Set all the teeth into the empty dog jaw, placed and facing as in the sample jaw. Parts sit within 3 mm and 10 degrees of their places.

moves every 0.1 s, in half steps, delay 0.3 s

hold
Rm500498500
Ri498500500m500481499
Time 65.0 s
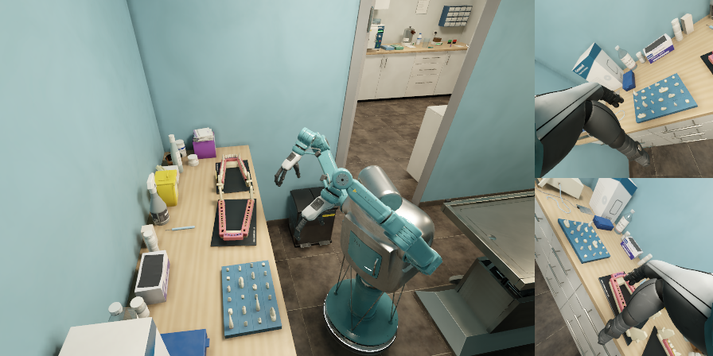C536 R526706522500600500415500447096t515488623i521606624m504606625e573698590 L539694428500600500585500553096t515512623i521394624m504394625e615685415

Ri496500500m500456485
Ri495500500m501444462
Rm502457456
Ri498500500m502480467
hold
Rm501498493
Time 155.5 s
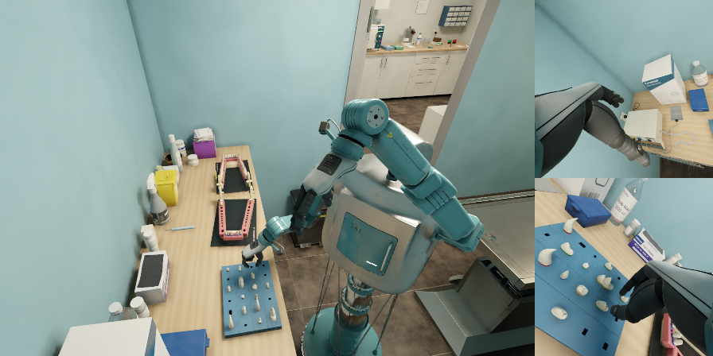C536 R485758436500600501401500484012t515528624i515566625m506543574e549739494 L526608356495600495568507573096t515512623i521394624m504394625e598611381

R500500500
R500504500
R500520500498498501500
R500536500
R500548500
R500550500
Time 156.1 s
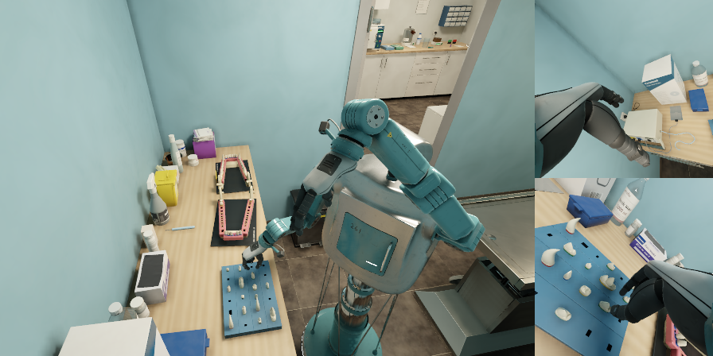C536 R485760436500600500401500483012t515528624i515566625m506543574e550739494 L526608357495600495568508573096t515512623i521394624m504394625e598611382

R500540500
R500528500
R500516500
hold
R500502500
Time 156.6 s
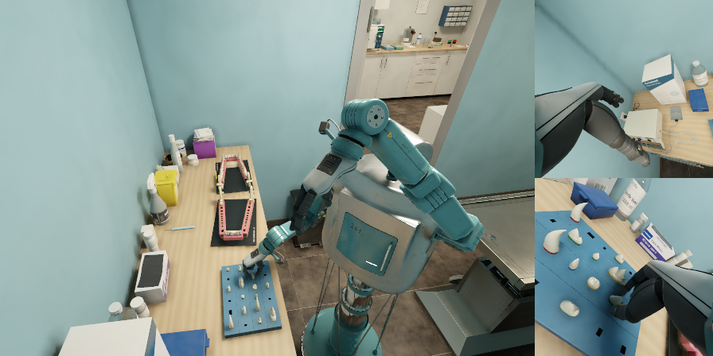C536 R485771436500600500402500483012t515528624i515566625m506543574e553739496 L526608357495600495568508573096t515512623i521394624m504394625e598611382

Rt500503500i500499500
Rt500505500i500497500
hold
Rt500505500i500497500
Rt500504500i500497500
Rt500504500i500497500
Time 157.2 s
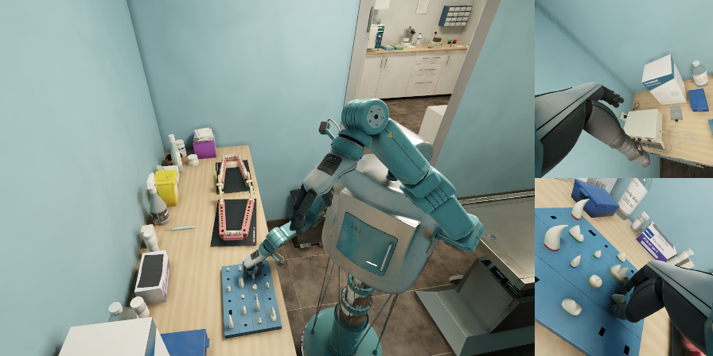C536 R485771436500600500402500483009t515530624i515565625m506543574e554739496 L526608357495600495568508573096t515512623i521394624m504394625e598611382

Rt500505500i500496500
Rt500505500i500496500
Rt500502499i500499500
Rt501505498i501496499m500500498
Rt500506497i501495498m500500497
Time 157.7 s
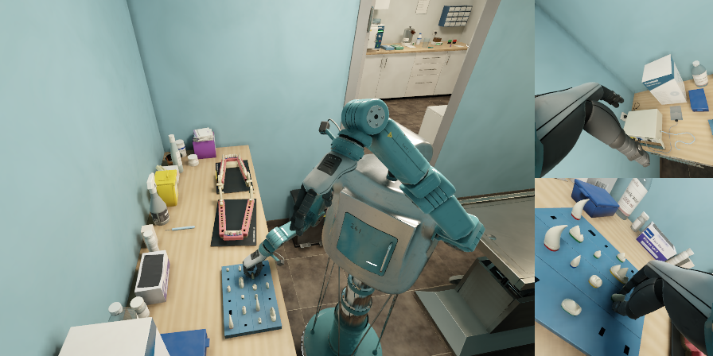C536 R485771436500600500402500483003t515534625i515561625m506543574e554739496 L526608357495600495568508573096t515512623i521394624m504394625e598611382

Rt500508498i501493498
Rm500500497
Rm500500497
Rm500500497
Rm500500497
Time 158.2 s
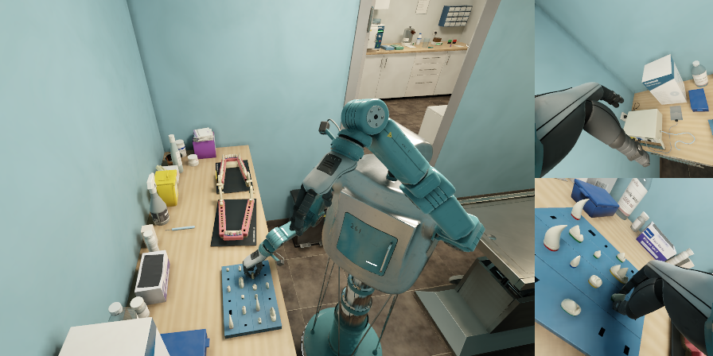C536 R485771436500600500402500483001t515536624i516561625m507543572e554739496 L526608357495600495568508573096t515512623i521394624m504394625e598611382

R500496500
R500490500m500500497
R498470501
R496448505
R488432530500502500500t501506498m500501498
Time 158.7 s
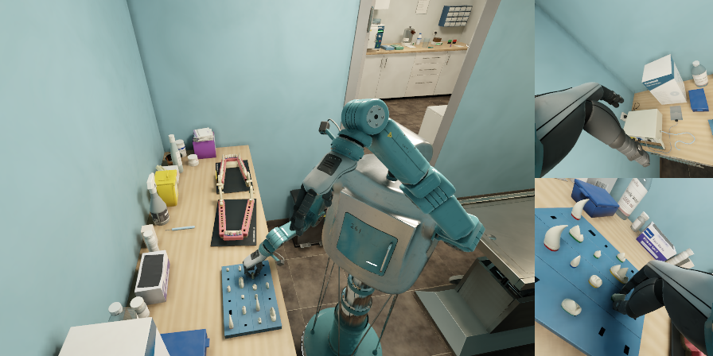C536 R485771436500600500402500483001t515536624i516561625m507544568e554739496 L526608357495600495568508573096t515512623i521394624m504394625e598611382

R476428557500506500500
R466438584500508500500
R464452601502508499500
R466466610502510499500
R468476613500510500500e505476562
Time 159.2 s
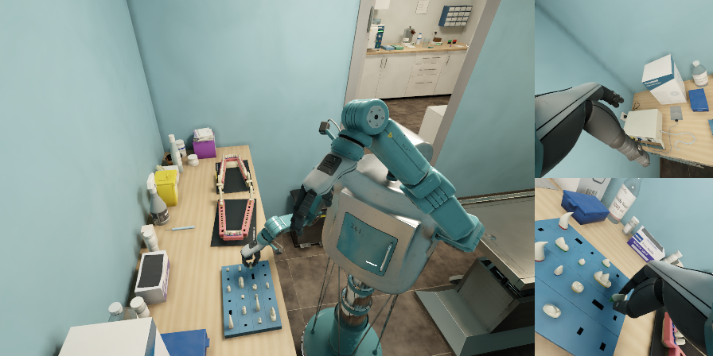C536 R481756444499600499401499485002t515536624i516561625m507545565e549737500 L526608356495600495568507573096t515512623i521394624m504394625e598611382

R472482618500510500500
R478488618500510500500
R485494621500510500500
R490498621503510500500
R496504622503512500500
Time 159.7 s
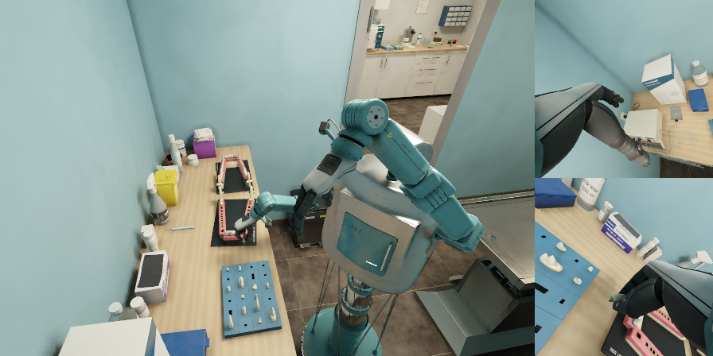C536 R473749471500600499400500493002t515536624i516561625m507545565e549733513 L526608356495600495568507573096t515512623i521394624m504394625e598611382

R500508621500512500500
R506514619500510500500
R510522614501510502500
R512528597501508502500
R511532573502506499500
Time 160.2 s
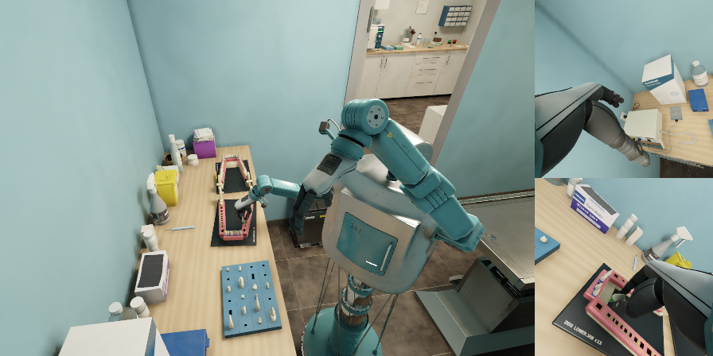C536 R471749506500600499400500504002t515536624i516561625m507545565e562726526 L526608357495600495568507573096t515512623i521394624m504394625e598611382

R507530542502504499500
R505524519
R502514506
hold
hold
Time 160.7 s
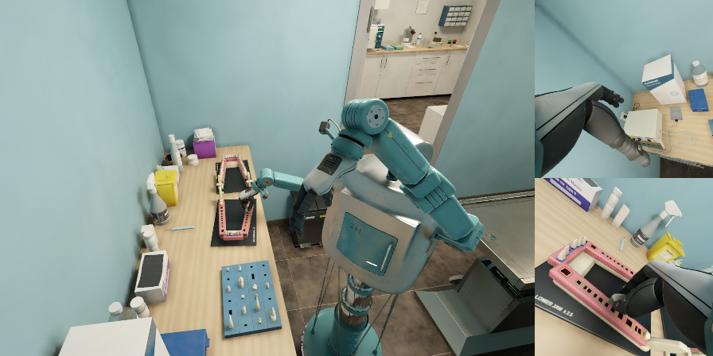C536 R474756526500600500400500509002t515536624i516561625m507545565e568724527 L526608357495600495568508573096t515512623i521394624m504394625e598611382

hold
hold
R500500497500500503500
R500504497
R499508498501500502500
R499512498
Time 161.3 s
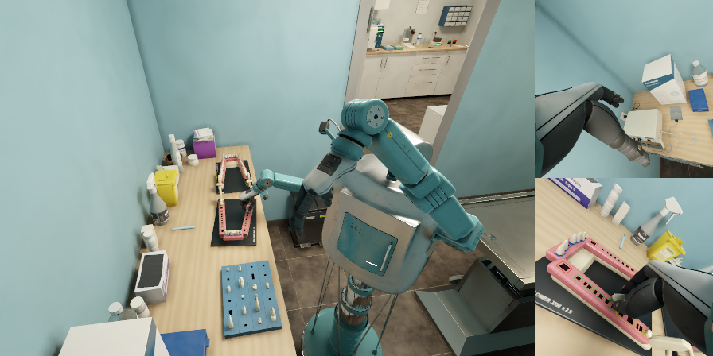C536 R474758526500600500400500509002t515536624i516561625m507545565e569724527 L526608357495600495568508573096t515512623i521394624m504394625e598611382

R500512500
R500512500
R500512500
R500512500
R500512500
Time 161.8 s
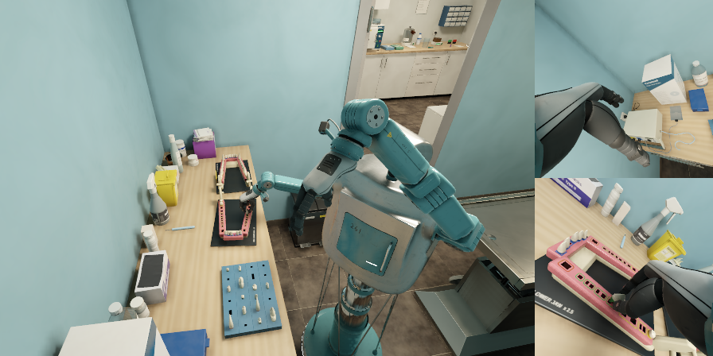C536 R474760526499600500400499509002t515536624i516561625m507545565e569725526 L526608357495600495568508573096t515512623i521394624m504394625e598611382

R500512500
R500508500
hold
hold
Rt501504499i501496499
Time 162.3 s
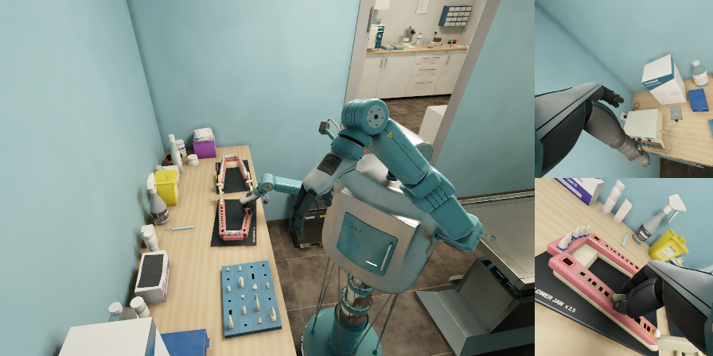C536 R474763526499600500400499509002t515536624i516560625m507545564e570726525 L526608357495600495568508573096t515512623i521394624m504394625e598611382

R500498500t500501500i500499500
Rt500499500i500501500
R500498500t500499500i500501500
R500488500t500498500i500502500
R500478497t500497500i500503500
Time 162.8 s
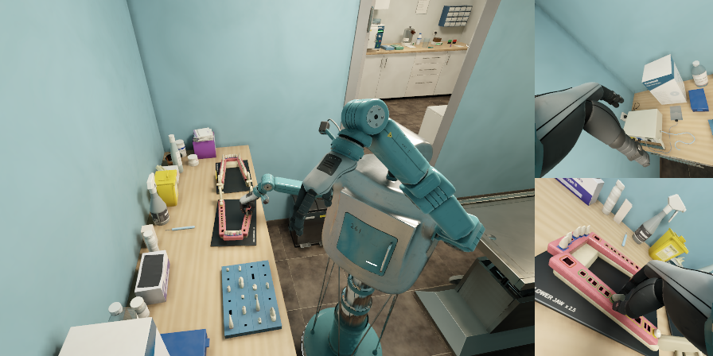C536 R474763526499600500400499509003t515535625i516561626m507545564e570726525 L526608357495600495568508573096t515512623i521394624m504394625e598611382

R500464474500498500500t500494500i499505500m500500502
R501456446i499503500m500499505
R502460410500494500500m500500504
R504472384500492500500m499499506
R504480371499492498500m499500505
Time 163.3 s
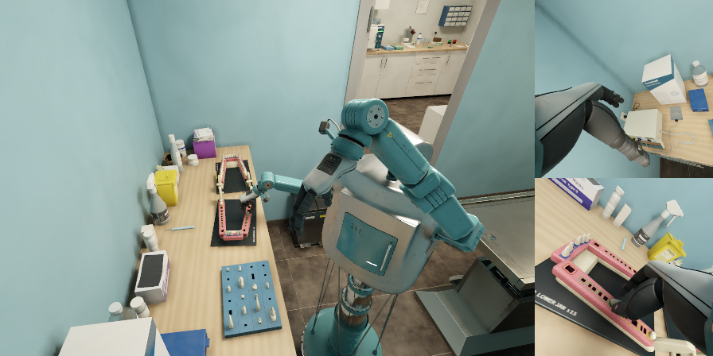C536 R474756520499600500400499508011t515529625i515566626m507544566e568725525 L526608357495600495568508573096t515512623i521394624m504394625e598611382

R504486368499492498500m500499504
R504490368500492500500m500500502
R504494368500492500500m500500502
R504496368499492498500
R503498369499492498500
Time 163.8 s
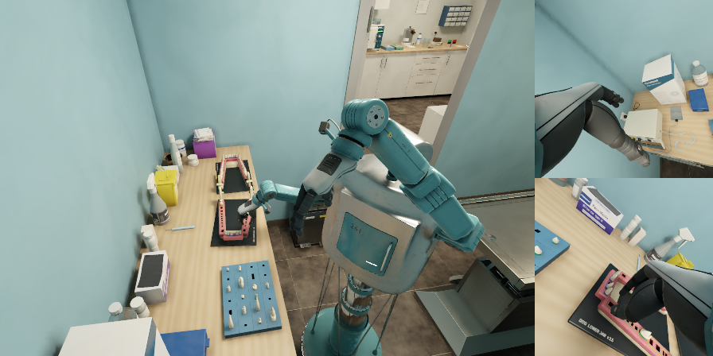C536 R475751487499600501400499501012t515528625i515566626m506543573e560732516 L526608357495600495568508573096t515512623i521394624m504394625e598611382

R503500369499492498500
R504504368499492498500
R506506367500492500500
R506506367498492501500
R503506366497492500500e462498418
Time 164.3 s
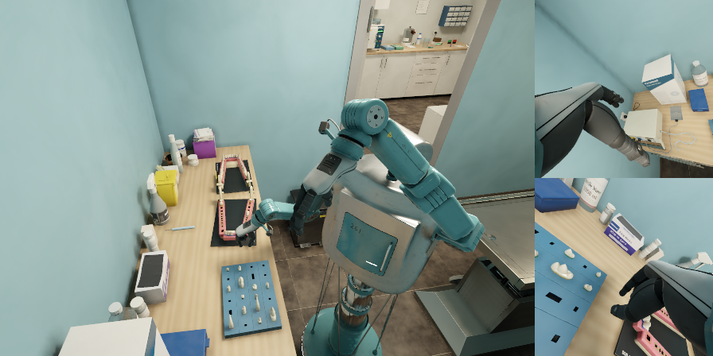C536 R476750452500600500400500494012t515528625i515566626m506543574e547738497 L526608357495600495568508573096t515512623i521394624m504394625e598611382

R503510366499492498500e452490428
R503514369500492500500e455484431
R503518374498492501500e457480435
R504520391497492500500e457478447
R502522415499494498500e468482459
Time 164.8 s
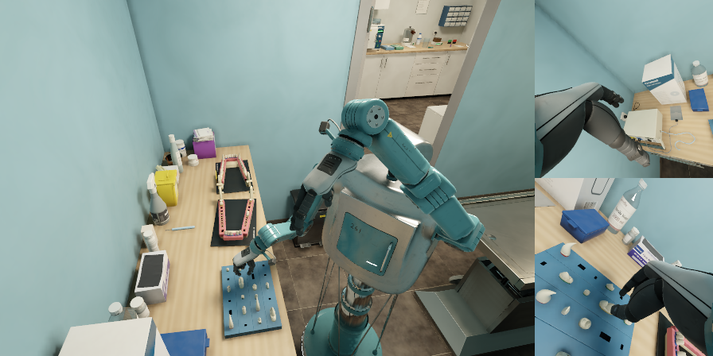C536 R477753417500600501401500488012t515528625i515566626m506543574e535737476 L526608357495600495568508573096t515512623i521394624m504394625e598611381

R502522448499496498500e483488475
R502518470e491494492
R500510490
R499504498
hold
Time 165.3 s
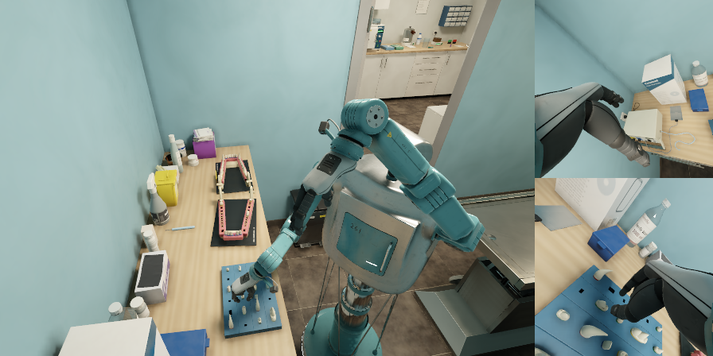C536 R478758397500600501401500483012t515528625i515566626m506543574e528732466 L526608357495600495568507573096t515512623i521394624m504394625e598611381

hold
R500518500
R502538499
R503550500
R501552502
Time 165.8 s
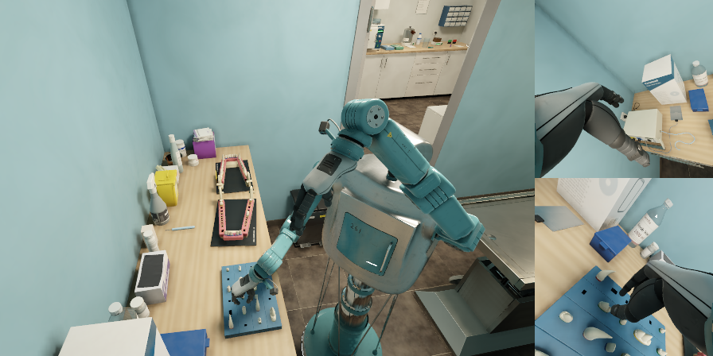C536 R478759396500600500401500483012t515528625i515566626m506543574e528732466 L526608357495600495568508573096t515512623i521394624m504394625e598611382

R500540500497500500500
R500526500
R500514500
R500508500
hold
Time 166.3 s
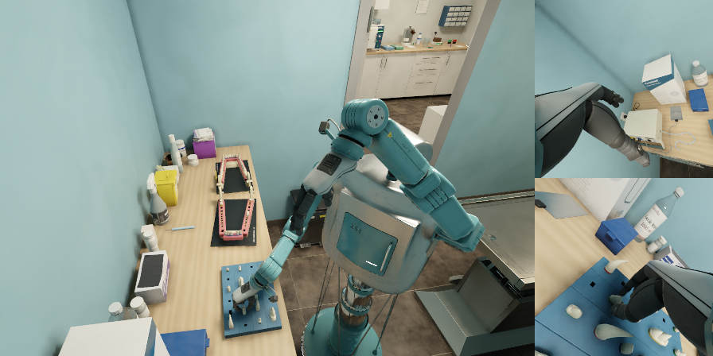C536 R478770396500600499401500483012t515528625i515566626m506543574e531734468 L526608357495600495568508573096t515512623i521394624m504394625e598611382

hold
Rt500503500i500496500
Rt500506500i501494500
Ri501494500
Rt500505500i501493500
Rt500505500i501494500
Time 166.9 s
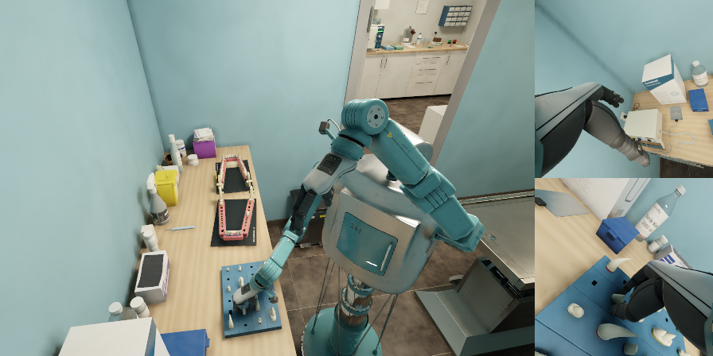C536 R478771396500600499401500483008t515530625i515564626m506543574e531734468 L526608357495600495568508573096t515512623i521394624m504394625e598611382

R500502500t500503500
Rt500504498i500495498m500500499
Rt501507497i501492497m500500497
hold
Rt501509498i502491498m500500497
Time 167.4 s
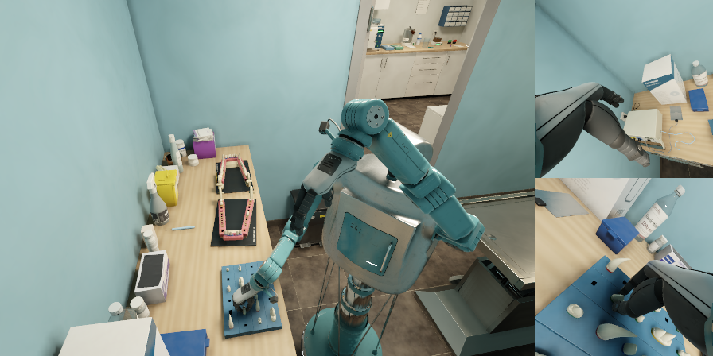C536 R478771396500600499401500483003t515534625i516559626m506543574e531734468 L526608357495600495568508573096t515512623i521394624m504394625e598611382

Rm500500497
Rm500500497
hold
Rm500500497
R500498500
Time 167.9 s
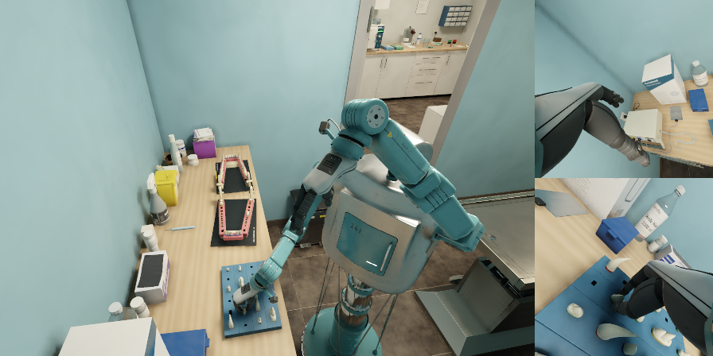C536 R478771396500600499401500483002t515534625i516559626m506544570e531734468 L526608357495600495568508573096t515512623i521394624m504394625e598611382

R500490500
R500470500m500500497
R498448507
R488436537
R478436573
R470446599e476494574
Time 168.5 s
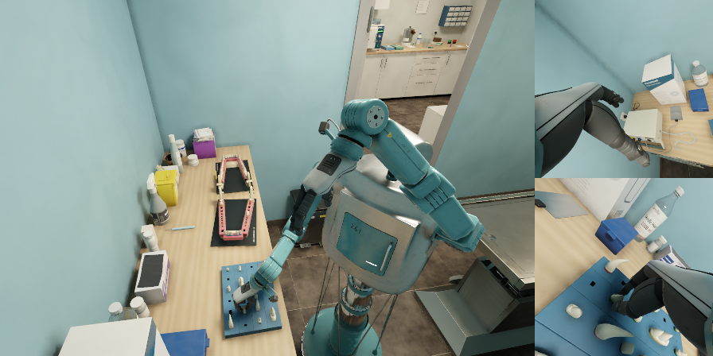C536 R478767396500600499401500483002t515534625i517559626m506544566e530734468 L526608357495600495568507573096t515512623i521394624m504394625e598611382

R469458610e478492586
R467466614e486488589 Le500500500
R465470615503502500500
R465474615
R466480617
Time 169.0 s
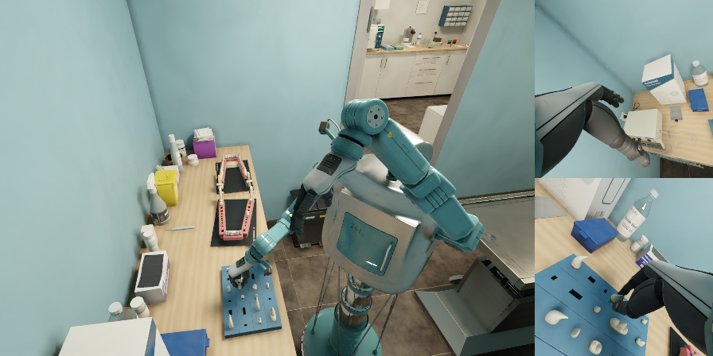C536 R471753419500600499401500483002t515534625i517559626m506544564e526732487 L526608357495600495568508573096t515512623i521394624m504394625e598611382

R465482618
R465484618
R464486617
R464488617
R463492619502502499500
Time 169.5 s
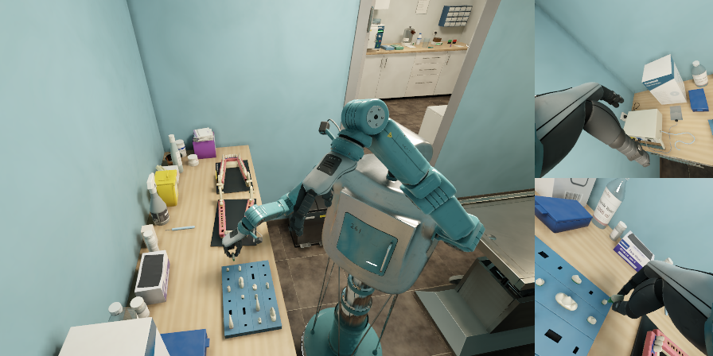C536 R462747450500600500401500484002t515534625i517559626m506544564e528727510 L526608357495600495568507573096t515512623i521394624m504394625e598611381

R463494619
R465498618
R465502618
R465506618
R465512618
